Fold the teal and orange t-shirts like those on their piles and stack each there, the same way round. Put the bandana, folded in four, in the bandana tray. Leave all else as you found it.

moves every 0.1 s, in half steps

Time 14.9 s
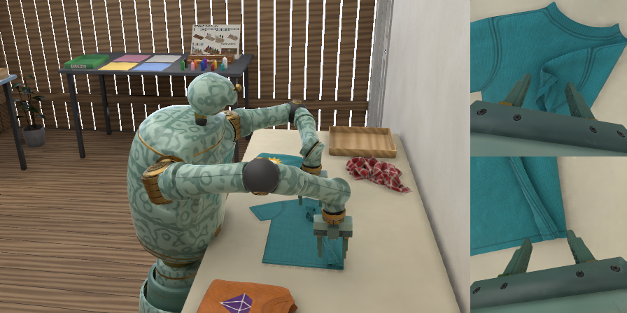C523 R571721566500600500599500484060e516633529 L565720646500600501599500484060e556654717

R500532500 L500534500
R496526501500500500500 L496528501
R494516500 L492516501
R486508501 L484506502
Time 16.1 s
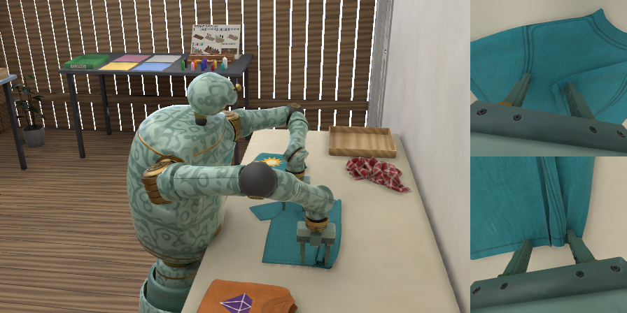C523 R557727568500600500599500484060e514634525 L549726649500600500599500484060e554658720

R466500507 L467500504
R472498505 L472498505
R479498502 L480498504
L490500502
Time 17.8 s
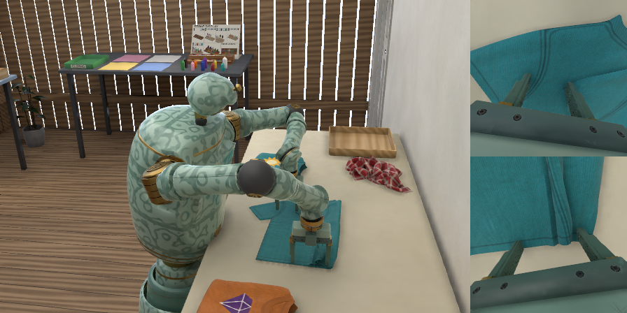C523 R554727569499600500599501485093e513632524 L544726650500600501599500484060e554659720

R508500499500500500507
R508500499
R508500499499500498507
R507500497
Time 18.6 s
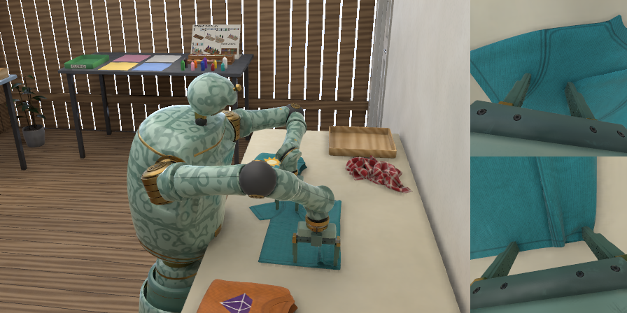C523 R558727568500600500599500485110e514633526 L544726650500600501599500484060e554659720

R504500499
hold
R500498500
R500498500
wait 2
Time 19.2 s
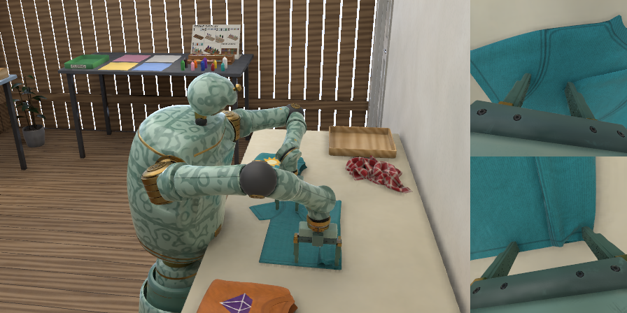C523 R559727568500600500599500485110e514634526 L544726650500600501599500484060e554659720

R500490500e497494499 L498490501e498492501
R498474501e490486497 L498476501e492478501
R498458501499500498500e487476499 L498462501e488466503
R496450501e485468500 L497450499499500498500e486458503
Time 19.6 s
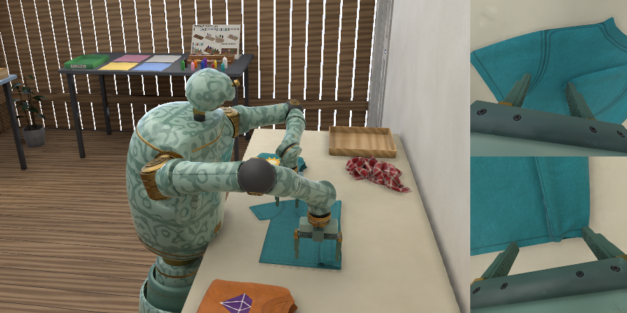C523 R559722568500600500599500485110e512630526 L544721650500600501599500484060e552654721

R498446501e486464501 L500446500e486454503
R500448500e486462503 L500450500e488454503
R500460500e489468504 L498460501e489460500
R500464500e491472506 L500462500e489462500
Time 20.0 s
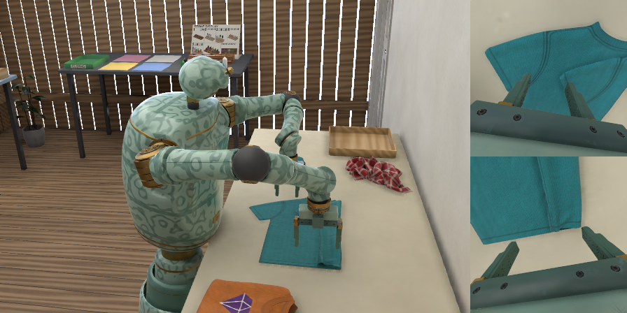C523 R559711568500600500599500485110e510623526 L544710650501600500599500484060e549645721

R500458500e490468506 L500458500e489460500
R498460501e490468506 L498460501e489460500
R498460501e490468506 L500460500e489460500
R498458501e490468506 L500458500e489458500
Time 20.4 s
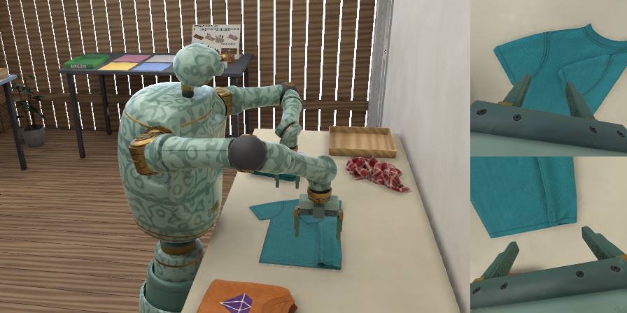C523 R559703568500600500599500485110e507616528 L544702650501600500599499484060e547636721

R500462500e492470507 L500460500e489460500
R500474500e494478507 L500472500501498502500e491468499
hold
R500498500501500502500
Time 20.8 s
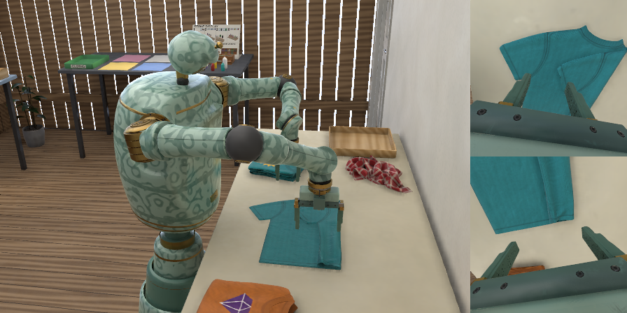C523 R559697568500600500599500485110e506611529 L544696650500600501599500485060e545629721

hold
hold
hold
R478502504499500498491 L483500505500502500497
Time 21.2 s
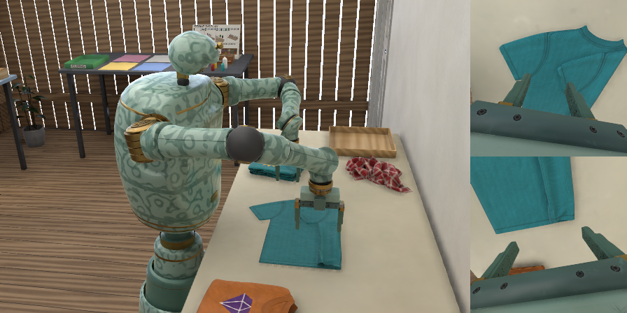C523 R559697568499600500599501485110e506612529 L544696650500600501599500485060e545630721

R456508509499500498476 L469504508500502500493
R436516513500502500500 L454510510
R425522513500502500484 L445516513499502498495
R423528513500502500500 L443524514
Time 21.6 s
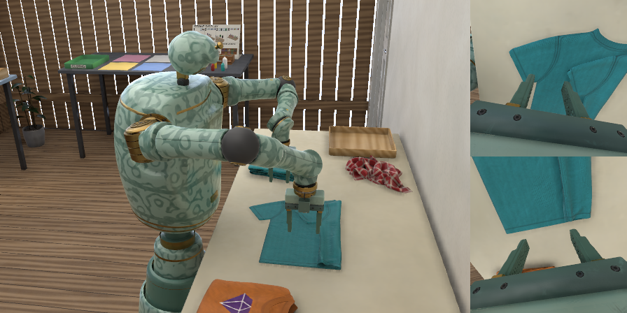C523 R547701570500600500599500484070e503611524 L535698652500600501599500483048e544631723

R428532514500502500485 L447530513498502501495
R434538513 L458528508
R442538512503502501500 L478516504
R464524506
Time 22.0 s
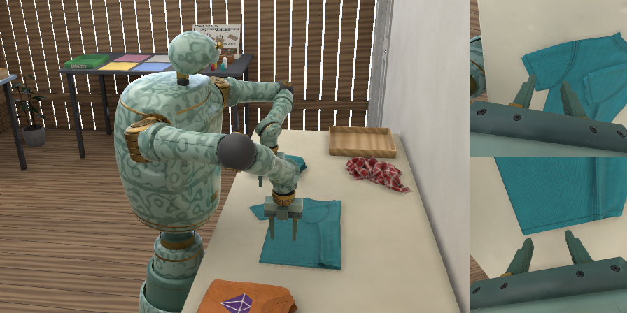C523 R532709573500600500599500483055e501614521 L527704654500600500598500482043e543636723

R486506503
hold
hold
R490512502498500501476 L494516502502500499492
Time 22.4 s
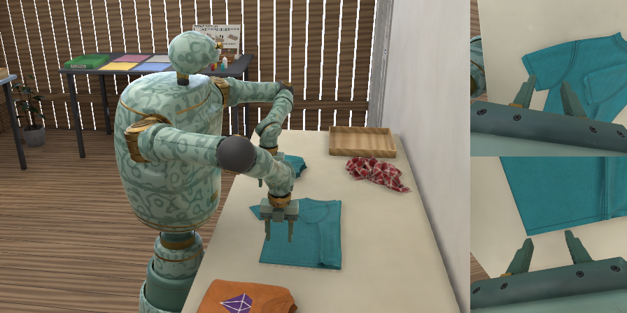C523 R531710573500600501598500482055e501614520 L527704654500600500598500482043e543636723

R475528503498500501481 L486534503502502499495
R465540505498502501500 L475550508
R464546506499502498495 L467558509500502500497
R464548508 L458558508
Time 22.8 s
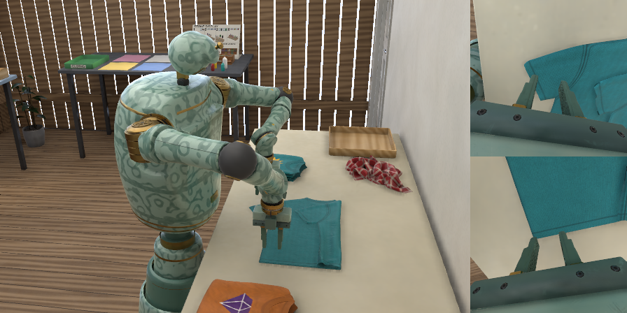C523 R524718574500600500598500482031e502619521 L522714655500600501598500481035e542643722

R470544506500500500497 L454552508
R478532504 L460538507
R486522503 L472524505
L484512502
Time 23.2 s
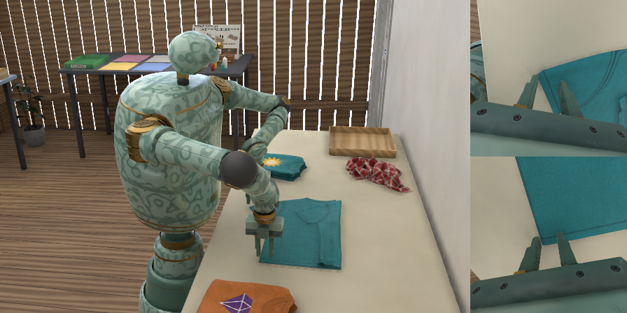C523 R519725575500600500598500482028e502625521 L514723656500600501598500481035e540650721

hold
L498500501
hold
R500500500
R498508501 L498506501
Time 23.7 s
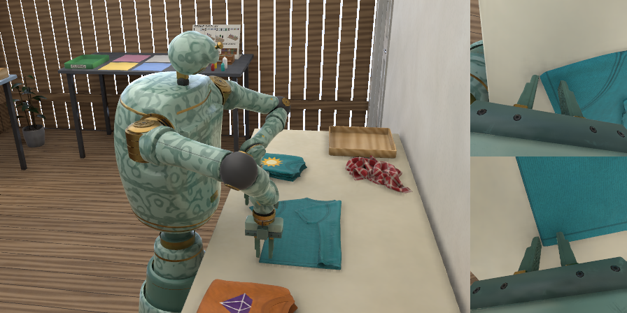C523 R519726575500600500598500482028e502625521 L513724656500600501598500481035e540651721

R496514500 L498514501498498501500
R497512499 L498512501
R500506500 L500506500
R500504500 L500504500
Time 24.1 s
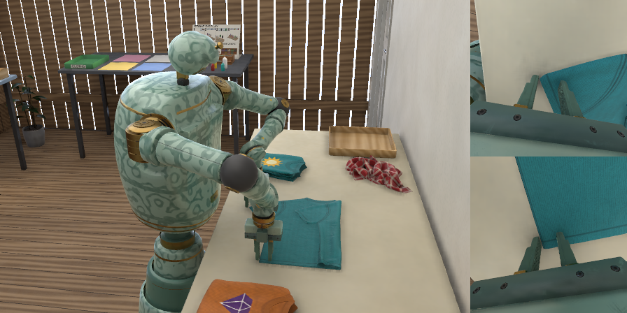C523 R519728575500600500598500482028e502627522 L513727656500600500598500482035e539652721

R500504500 L500504500
R500504500 L498504501
L498504501
R500504500 L500504500
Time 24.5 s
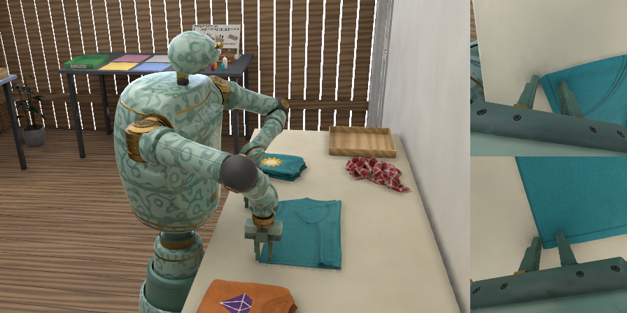C523 R519728575500600500598500482028e502627522 L513727657500600500598500482035e539652721

L500504500500500500497
L500504500500500500496
hold
L498504501501500502503
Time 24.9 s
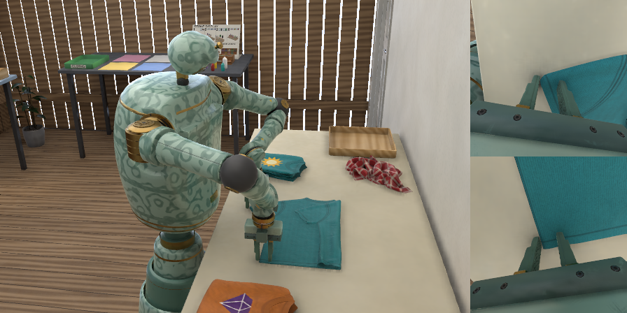C523 R519728575500600499598499482028e503627522 L513728656500600500598500482032e539653721

hold
L500504500
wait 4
R500504500501500502495 L502504499500500500494
R502504499 L504504500
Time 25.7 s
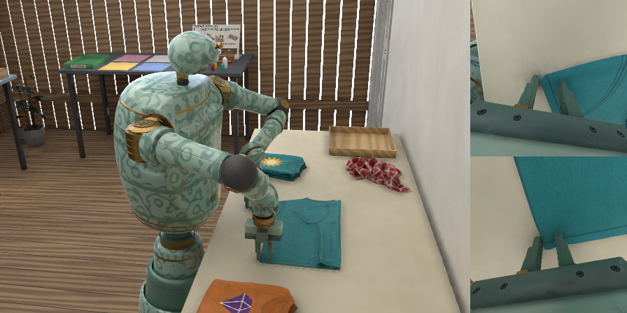C523 R519728575500600500598500482023e503627522 L513728656501600500598499482028e539653721

R504504499500500500495 L506504500501500502490
R506504500 L506504500
R504504499501500502496 L506504500500500500492
R506504498 L508504499
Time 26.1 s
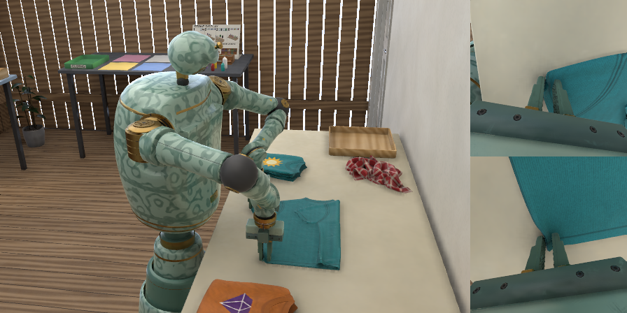C523 R520728575500600500598500482014e503627522 L514728656500600500598500482015e539652721

R506504498500500500496 L506504500500500500495
R506504500 L508504499
R504504500500500500497 L508504499501500502497
R506504498 L508504499
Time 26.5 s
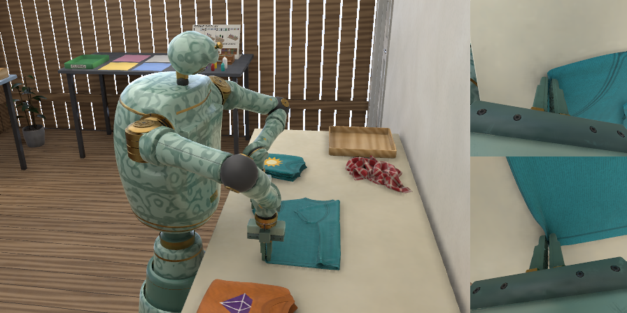C523 R521728575500600500598500482005e503627522 L515728656499600500598501481005e539652721

R506504498 L509504501500500500495
R506504498 L509504501
R506504500 L506504500
hold
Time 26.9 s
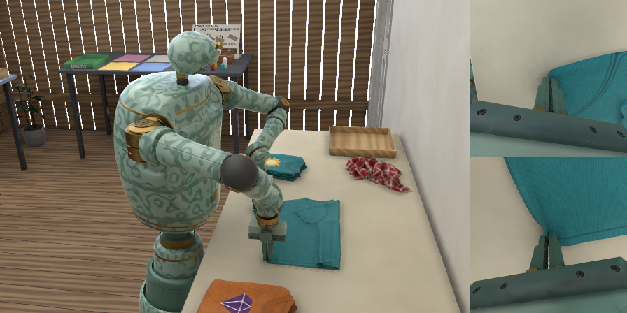C523 R522728575500600500598500481005e503627522 L516728656500600500598500481003e539651722

R502504499
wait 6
R502498499 L508488499
R504490499 L514472497
R507480497 L517454495
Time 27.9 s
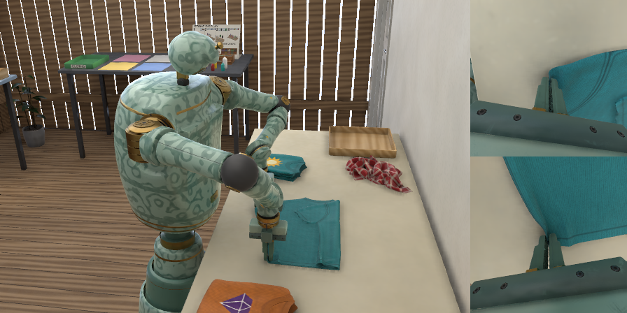C523 R523727575500600500598500482005e503627522 L518725656500600499598500481003e540649722

R507472497 L522444496502500499500
R510472498 L528444495
R512476497 L532450494
R514480499 L536456492
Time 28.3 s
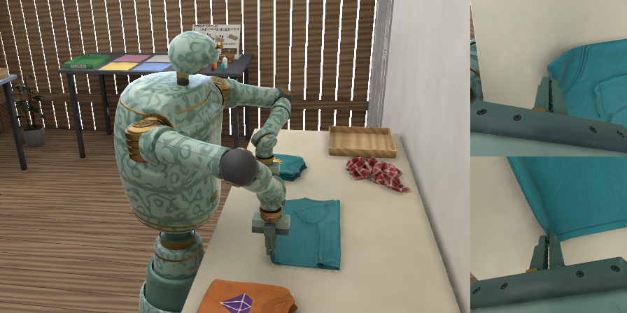C523 R525722574500600500598500482005e502623521 L524713655500600500598500482003e542642723

R516482498 L540458493
R516486498 L546460492
R518486497 L550462491
R522486496 L554466489
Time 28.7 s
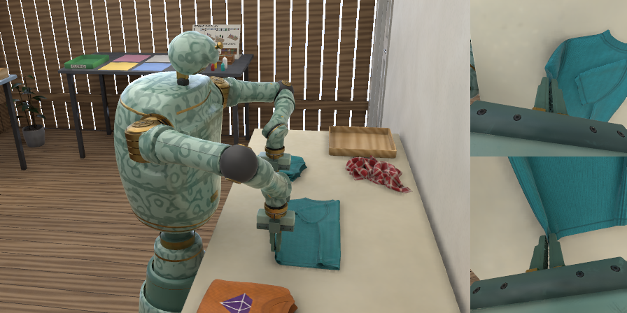C523 R529719574500600500598500482005e503621521 L534704653500600500598500481003e543635723

R524488495 L556470489
R522490496 L558476490
R522494496500502500500 L560482489
R522498496 L558492490
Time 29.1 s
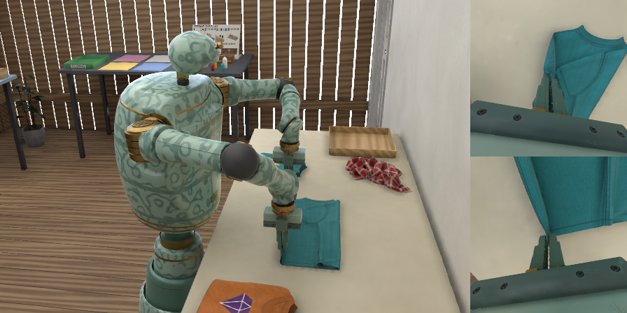C523 R534717573500600500598500481005e503620522 L546699651499600500598501481003e545631722

R522500496 L556500490
R522504496 L558510488
R522506496 L558518488
R522508496 L558526490
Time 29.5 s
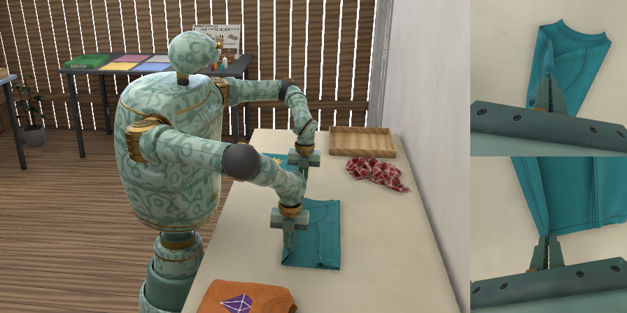C523 R539717572500600500598500481005e504621524 L559701648499600501598501481003e547632718

R522510496 L556530490
R520512496 L552532490
R520512496 L550534491
R518514497 L544538491
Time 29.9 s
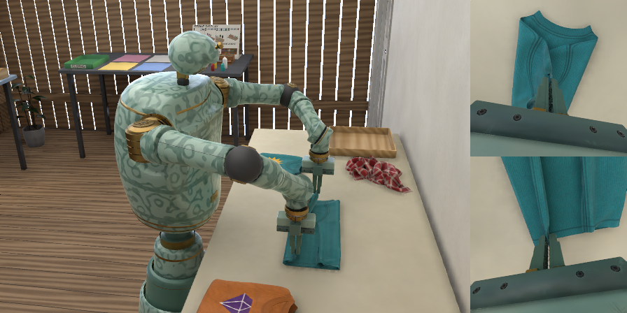C523 R544720571500600500598500481005e505623526 L571708646499600501598501481003e549636713

R516516498 L540542493
R514518499 L536548492
R512518497 L532550494
R508516499 L523544497
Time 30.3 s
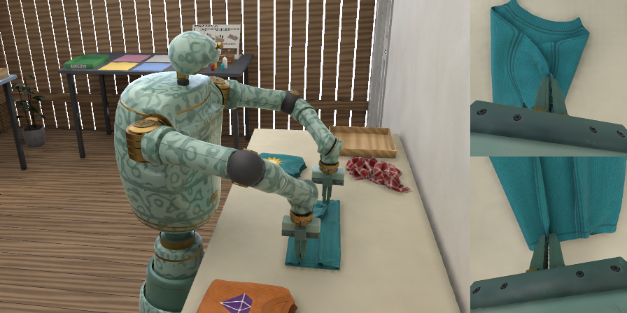C523 R547724570500600500598500481005e506627528 L580718645499600501598501481003e550642707

R506512500 L514532499
L506516498
hold
hold
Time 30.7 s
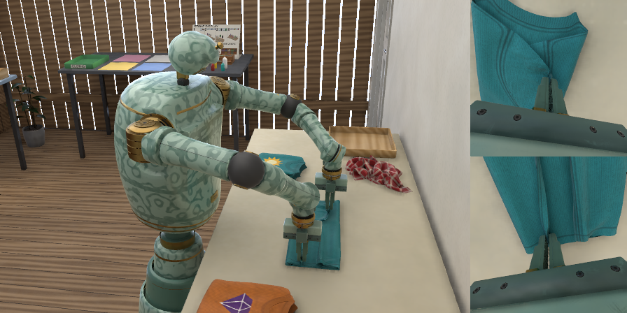C523 R548726570500600500598500481005e507628528 L582722644500600500598500481003e550645705

hold
hold
R506498500502498499515 L506498500500500500519
R512496497 L513498499
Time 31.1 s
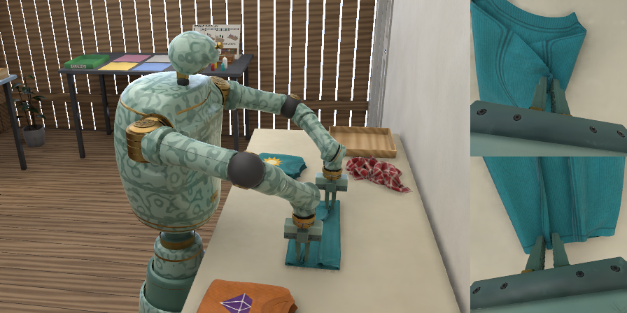C523 R549725570500600500598500482020e507628528 L583722644500600500598500481021e550645705

L510498498
R504498499
R504498500 L507498497
R510498498 L514498497
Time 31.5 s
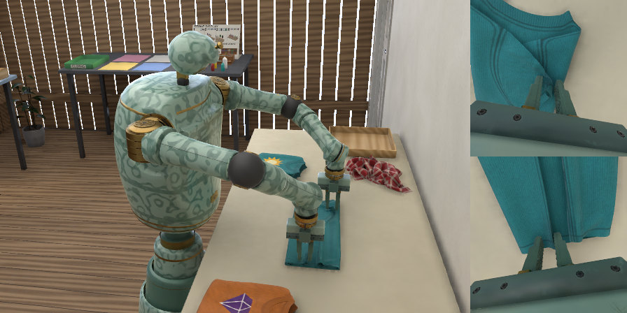C523 R550725570500600500598500482020e507628529 L585722644500600500598500481022e550645704

R514498499 L522498496
R516498498 L524498495
R516496498 L523498497
R514490497 L517494500
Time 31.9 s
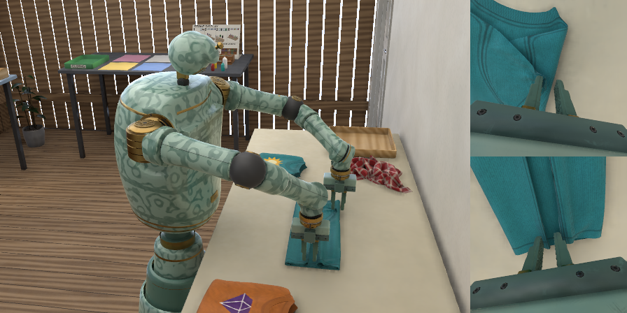C523 R554725569500600500598500482020e508629530 L590722643500600500598500481022e551645701

R510472498 L516476502
R508454499 L512456504
R504452500 L509454505
R502462499 L503464503
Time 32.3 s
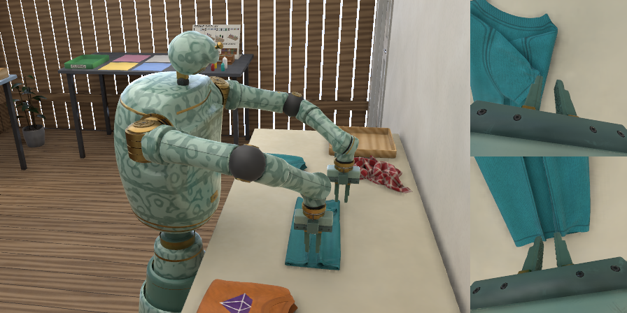C523 R556716569500600500598500482020e507624530 L592714644500600500598500481022e552642702

R500480500 L501480502
R500494500
R500498500
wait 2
L498498501
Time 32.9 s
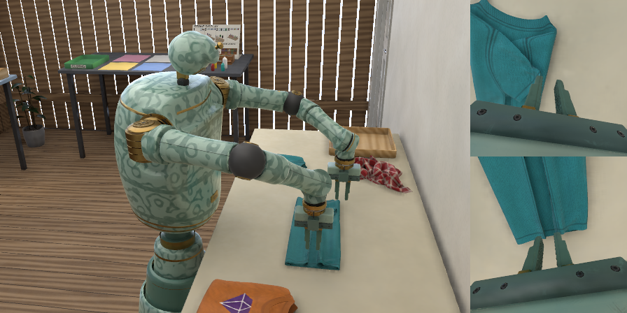C523 R556715569500600500598500482020e507622529 L592712644500600500598500481022e552640702

R498498501e501498497 Le503496503
Re502500495 L500496500e507500506
Re503504490 Le506510509
R500496500e502506488 Le506514510
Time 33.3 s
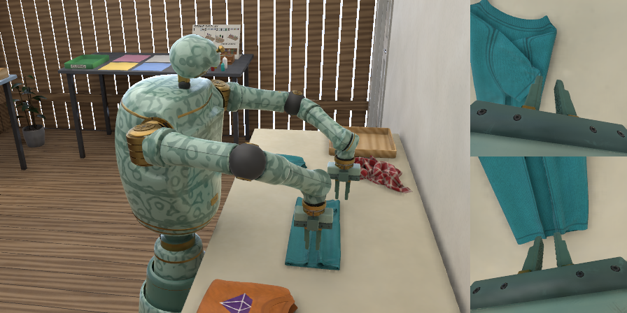C523 R556715569500600500598500482020e508623528 L592712644500600500598500482022e553641703

Re502508488 Le508514510
Re502510488 Le508516510
Re504510488 Le509518512
Re503512486 Le511522511
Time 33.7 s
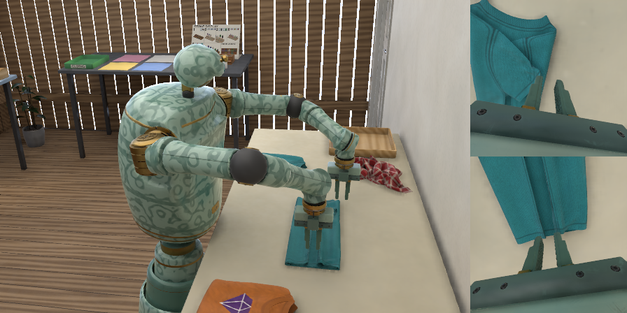C523 R556714569500600500598500482020e508625526 L592712644500600500598500481022e555645705

R497498499e503514486 Le511522511
Re503514486 Le510520509
Re504514488 L500498500500500500500e510520509
R498500501e504516490 Le510522509
